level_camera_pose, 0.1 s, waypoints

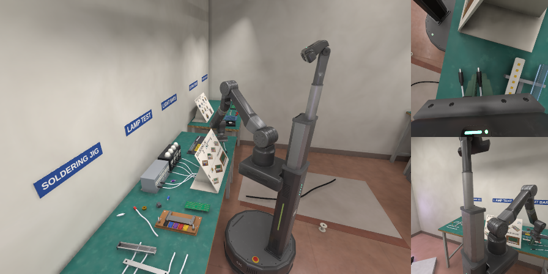R 131 854 1520, 3 96 -27, -100 0 -9, 10. Base. Camera 1666, 0 43 90, 100 1 0
R533713630503596473400500491010 B500500500

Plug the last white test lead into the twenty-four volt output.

R533691630498597475400499504000
